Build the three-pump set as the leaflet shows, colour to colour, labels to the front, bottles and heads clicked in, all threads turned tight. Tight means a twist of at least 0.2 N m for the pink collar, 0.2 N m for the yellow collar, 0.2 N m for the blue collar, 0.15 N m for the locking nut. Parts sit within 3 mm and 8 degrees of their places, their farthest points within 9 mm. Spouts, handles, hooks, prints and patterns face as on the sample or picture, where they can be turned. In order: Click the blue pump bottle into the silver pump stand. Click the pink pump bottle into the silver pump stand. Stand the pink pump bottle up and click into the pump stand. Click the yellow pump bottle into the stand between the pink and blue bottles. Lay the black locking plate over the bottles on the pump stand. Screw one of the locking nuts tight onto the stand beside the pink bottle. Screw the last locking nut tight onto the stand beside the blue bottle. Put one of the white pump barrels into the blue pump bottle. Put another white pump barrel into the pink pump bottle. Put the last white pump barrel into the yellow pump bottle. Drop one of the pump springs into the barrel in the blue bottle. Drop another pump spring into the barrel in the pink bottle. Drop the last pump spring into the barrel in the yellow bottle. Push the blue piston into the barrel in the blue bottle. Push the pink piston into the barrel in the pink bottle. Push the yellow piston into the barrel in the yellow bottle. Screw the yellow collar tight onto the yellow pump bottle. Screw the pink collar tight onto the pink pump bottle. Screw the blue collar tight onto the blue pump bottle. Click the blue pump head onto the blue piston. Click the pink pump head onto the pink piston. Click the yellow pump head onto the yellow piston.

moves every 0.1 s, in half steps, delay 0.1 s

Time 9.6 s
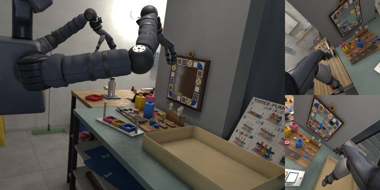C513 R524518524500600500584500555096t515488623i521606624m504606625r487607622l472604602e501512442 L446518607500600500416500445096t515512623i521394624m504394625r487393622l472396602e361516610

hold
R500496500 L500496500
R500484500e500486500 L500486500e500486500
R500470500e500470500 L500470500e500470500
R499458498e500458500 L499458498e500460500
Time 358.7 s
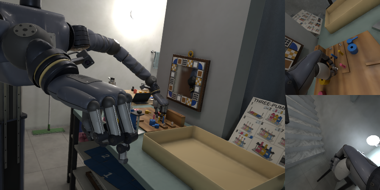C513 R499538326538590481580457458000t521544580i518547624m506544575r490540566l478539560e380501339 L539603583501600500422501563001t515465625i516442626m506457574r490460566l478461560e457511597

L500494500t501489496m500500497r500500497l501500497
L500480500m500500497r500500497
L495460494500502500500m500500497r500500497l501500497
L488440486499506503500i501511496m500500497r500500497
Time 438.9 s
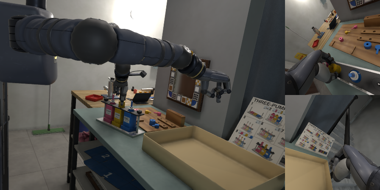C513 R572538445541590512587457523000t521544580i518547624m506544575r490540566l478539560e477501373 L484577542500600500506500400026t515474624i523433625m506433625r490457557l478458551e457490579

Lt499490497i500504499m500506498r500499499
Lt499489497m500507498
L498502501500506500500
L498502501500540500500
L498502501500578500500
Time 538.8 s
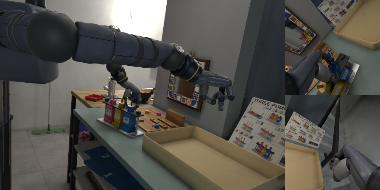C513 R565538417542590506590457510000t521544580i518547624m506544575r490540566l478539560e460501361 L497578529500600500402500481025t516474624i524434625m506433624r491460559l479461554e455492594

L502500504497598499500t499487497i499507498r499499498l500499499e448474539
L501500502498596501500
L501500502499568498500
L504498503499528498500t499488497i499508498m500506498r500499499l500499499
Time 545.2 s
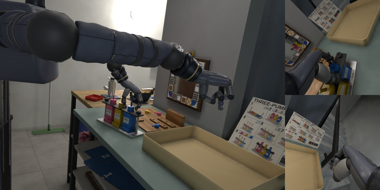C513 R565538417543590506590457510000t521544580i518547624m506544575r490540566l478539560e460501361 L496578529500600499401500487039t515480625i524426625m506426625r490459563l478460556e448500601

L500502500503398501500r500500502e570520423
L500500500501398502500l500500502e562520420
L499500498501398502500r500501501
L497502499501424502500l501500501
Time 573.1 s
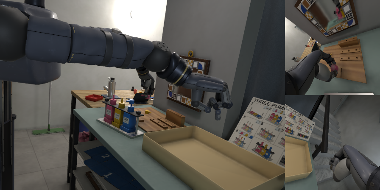C513 R555538392543590500590457497000t521544580i518547624m506544575r490540566l478539560e443502351 L515565553501600501457501410017t516468624i523436625m506436625r490457556l478459551e461495594

L462458418498492501500e538468451
L470466434e531462452
L479476455501498502500e521460462
L488488477t500488497i499506498m500506498e509474479
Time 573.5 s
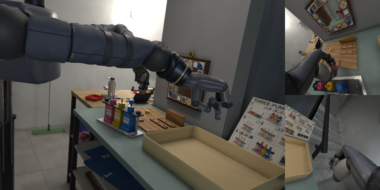C513 R555538392543590500590457497000t521544580i518547624m506544575r490540566l478539560e443501351 L508557537501600500462500408017t516468624i523436625m506436625r490457556l478459551e469488584

Lt500491497i499505498m500505498
hold
Lt501490497
Li500505499 B500500501
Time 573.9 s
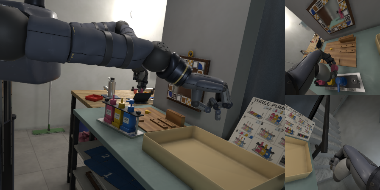C513 R555538392543590500590457497000t521544580i518547624m506544575r490540566l478539560e443502351 L506555533500600500462501407017t515468624i523436625m506436625r490457556l478459551e470485581

B500500508
B500500522
B500500539
R502498508 L499502507 B500500552
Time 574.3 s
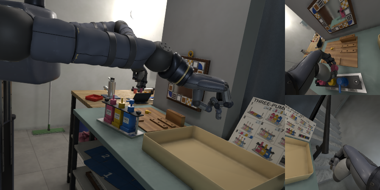C513 R557538396543590501590457500000t521544580i518547624m506544575r490540566l478539560e446502353 L504554536500600501465501406017t515468624i524436625m506436625r490457556l478459551e467485584

B500500562
R501498506 B500500569
B500500571
B500500570
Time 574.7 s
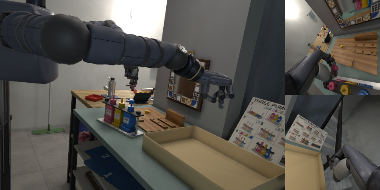C513 R568538424542590507589457513000t521544580i518547624m506544575r490540566l478539560e468502366 L494555554500600500479500402017t515468624i524436625m506436625r490457556l478459551e447485597

B500500565
B500500557
B500500544
R498500496 B500500530
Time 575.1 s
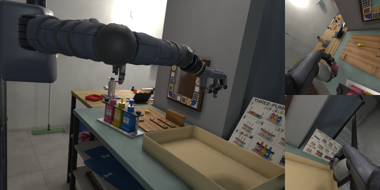C513 R576538467540590516584457533000t521544580i518547624m506544575r490540566l478539560e489502385 L475555577500600500502500400017t515468624i524436625m506436625r490457556l478459551e422485607

B500500515
R500502491 L503498494
hold
R501500497
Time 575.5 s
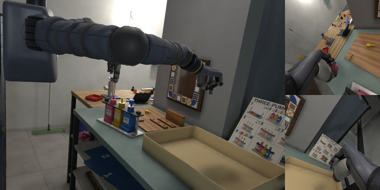C513 R576538478539590519582457538000t521544580i518547624m506544575r490540566l478539560e494502391 L469555582500600500508500400017t515468624i524436625m506436625r490457556l478459551e415485609

hold
hold
hold
hold
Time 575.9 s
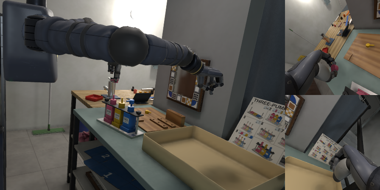C513 R576538477539590519582457538000t521544580i518547624m506544575r490540566l478539560e494502390 L469555581500600500507500400017t515468624i524436625m506436625r490457556l478459551e416485609

hold
L501502484
L503504467500498500500e528488481
L507506444500496500500e549478463
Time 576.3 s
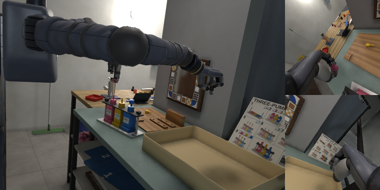C513 R576538477539590519582457538000t521544580i518547624m506544575r490540566l478539560e494502390 L469555580500600500507500400017t515468624i524436625m506436625r490457556l478459551e416485608

L509508427500494500500e560470451
L509510414500492500500e568476440
L510510411500492500500e567488438
L507514422498494501500t502489497m499506498e558486438
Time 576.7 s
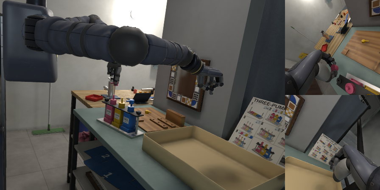C513 R576538477539590519582457538000t521544580i518547624m506544575r490540566l478539560e494502391 L471557565500600501512501401017t515468624i524436625m506436625r490457556l478459551e429480598

L506518438498496501500t502487496i498506498e546488445
L503520462t502485496i498507498m500507498
L501520484500498500500t501490498i499505499m500505499
L498512496
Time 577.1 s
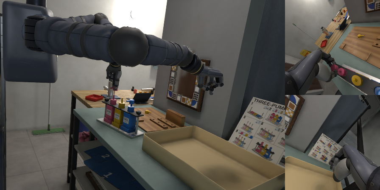C513 R576538477539590519582457538000t521544580i518547624m506544575r490540566l478539560e494502391 L472560552500600500515500401017t516468624i523436625m506437625r490457556l478459551e439478587

L498506501t500490497m500505498
hold
hold
hold
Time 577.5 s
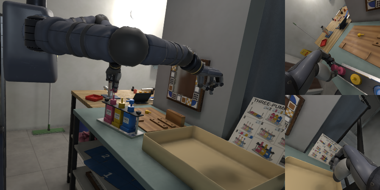C513 R576538477539590519582457538000t521544580i518547624m506544575r490540566l478539560e494502391 L472562551500600500516500401017t517468624i524435625m506437625r490457556l478459551e440480586

L498510501497506504500
L496522502494510505500
L496524502
L498520501
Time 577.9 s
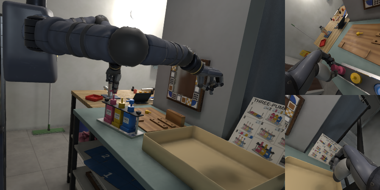C513 R576538477539590519582457538000t521544580i518547624m506544575r490540566l478539560e494502390 L472565551498600498512499401017t517468624i524436625m506437625r490457556l478459551e440481587

hold
Lt499489497i499506498
Lt499487496i499507498m500506498
Lt500486496
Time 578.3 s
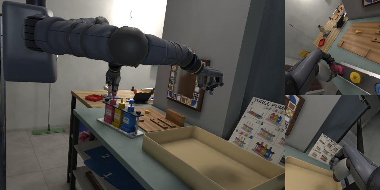C513 R576538477539590519582457538000t521544580i518547624m506544575r490540566l478539560e494502390 L472567551497600498511498401017t516468624i524436625m506436625r490457556l478459551e440483587

L500504500t501481493i499509497m500509496
L500510500t502471488i498515495m499514494
L500516500t503469486i498516494m499515493
L500520500t503468486i497516494m499516493
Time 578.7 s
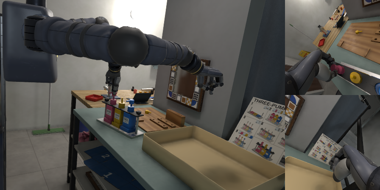C513 R576538477539590519582457538000t521544580i518547624m506544575r490540566l478539560e494502390 L472567551497600498511498401016t516467624i524436625m506437624r490457556l478459551e440483587

L500522500t503469486m500516493
L500526500
L500528500
hold
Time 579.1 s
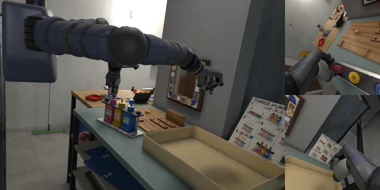C513 R575538477539590519582457538000t521544580i518547624m506544575r490540566l478539560e494502390 L472570551498600498511499401015t516467624i524437625m505437624r490457556l478459551e441485587

L500524500
hold
hold
hold
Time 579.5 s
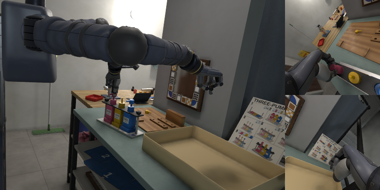C513 R575538477539590519582457538000t521544580i518547624m506544575r490540566l478539560e494502391 L472570551498600499511499401015t516467624i524437625m505436624r490457556l478459551e441485587

hold
hold
hold
L500514500
L500506500
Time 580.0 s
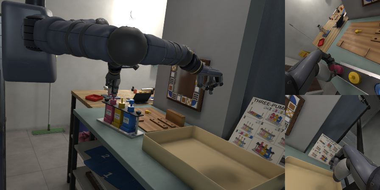C513 R575538477539590519582457538000t521544580i518547624m506544575r490540566l478539560e494502391 L472570551498600499511499401015t516467624i524437624m505437624r490457556l478459551e441485587

L500498500
L500492500
L500492500
Lt503475490i498512496m501512495l500499500
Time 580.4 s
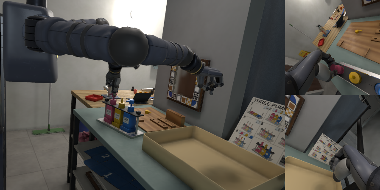C513 R576538477539590519582457538000t521544580i518547624m506544575r490540566l478539560e494502390 L472569551497600498511498401015t515467624i524437625m505437625r490457556l478459551e440484587

hold
Lt503471488i498514496m500514494
L500496500t502476490i498511496m500512495
Lt500492498i499504499m500504499
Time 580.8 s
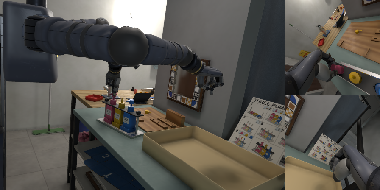C513 R576538477539590519582457538000t521544580i518547624m506544575r490540566l478539560e494502390 L472569551497600498511498401015t516466624i524436625m506436625r490457556l478458551e440484587

Lt500501500i500499500m500499500
Lt500502500i500498500m500498500
Lt500503500i500497500m500497500
Lt500504500i499496500m500496500
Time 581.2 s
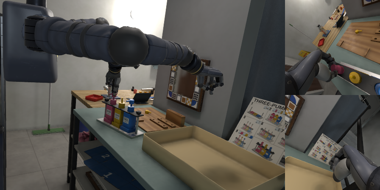C513 R576538477539590519582457538000t521544580i518547624m506544575r490540566l478539560e494502390 L472568551497600498511498401020t516469624i525434625m506434625r490457556l478458551e440484587

Lt500511500i499491500m500491500r500502504l500501501
Li500494500m500494500r500501503l501503504
Lr500502507l501502506
Lr500500504l500501503
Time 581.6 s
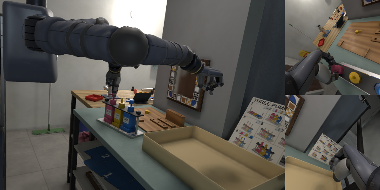C513 R576538477539590519582457538000t521544580i518547624m506544575r490540566l478539560e494502390 L472568551497600498511498401038t515479624i524427625m506426625r490458559l478460554e440484587

L500498500r500500504l500500502
L500486500m501500500r500500502l500500502e498486496
L502474504500502500500r500500502
L516472521502504499500
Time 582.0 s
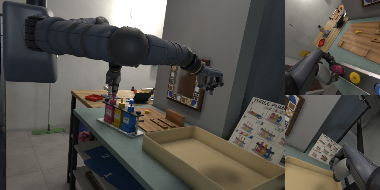C513 R576538477539590519582457538000t521544580i518547624m506544575r490540566l478539560e494502390 L472566551497600498511498401039t515480624i524427625m506426625r490459564l478460557e440483587

L533478541503508496500r500501501l500500501
L549504560503516496500r500501501
L559528570503522496500r500501501l501500501
L561542574501526497500e488518520
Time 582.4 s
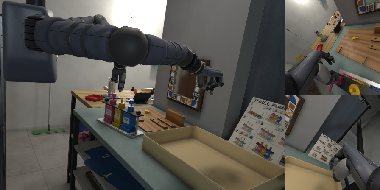C513 R576538477539590519582457538000t521544580i518547624m506544575r490540566l478539560e494502390 L480564561499600500502500400039t515480624i524427625m507426625r490460565l478460558e436480590

L560544572501526497500e488518520
L560544572502526499500l500501501e490524519
L560544572502528499500
L560546572499528498500e489546522
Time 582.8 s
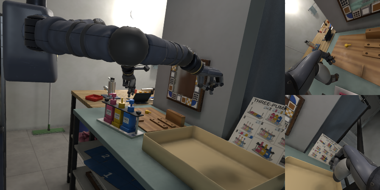C513 R576538477539590519582457538000t521544580i518547624m506544575r490540566l478539560e494502390 L492572575500600500485500401039t515480624i524427625m507426625r490460566l479461559e434485595

L561546574499526498500e487554523
L560546575499526498500e495544512
L559544573502528499500
L561544570502528499500e503550501
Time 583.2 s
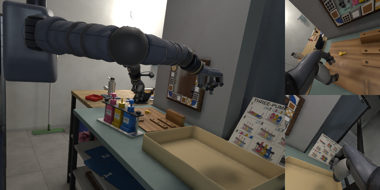C513 R576538477539590519582457538000t521544580i518547624m506544575r490540566l478539560e493502390 L505582591499600499466499406039t515480624i524427625m507426625r490460566l479461560e433494598

L561544570501526497500e504562498
L553546567501520497500
L545544556499514498500
L531538533499508498500
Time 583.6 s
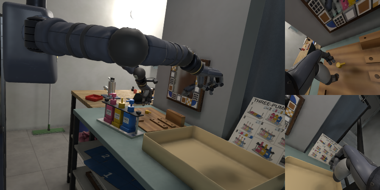C513 R576538477539590519582457538000t521544580i518547624m506544575r490540566l478539560e494502390 L519593608499600500448500414039t515480624i524427625m507426625r490460566l479461560e434506597

L516530514
L506518503
hold
hold
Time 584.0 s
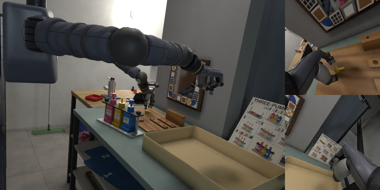C513 R576538477539590519582457538000t521544580i518547624m506544575r490540566l478539560e494502390 L522598611500600500446500416039t515480624i524427625m507426625r490460566l479461560e437513594

hold
L498516501
L498532501
L498534501
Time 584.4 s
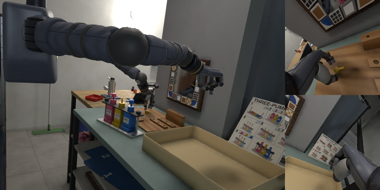C513 R576538477539590519582457538000t521544580i518547624m506544575r490540566l478539560e494502390 L522600611500600500446500416039t515480624i524427625m507426625r490460566l479461560e437513593

L500526500
L500514500
L499506498
hold
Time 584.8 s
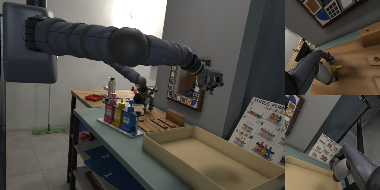C513 R576538477539590519582457538000t521544580i518547624m506544575r490540566l478539560e494502390 L522605611500600500446500416039t515480624i524427625m507426625r490460566l479461560e437518592

hold
Lt500496500i499504500m500504500
Lt500488500i499512500m500512500
Li500511500
Lt500497499i500501499m500502499
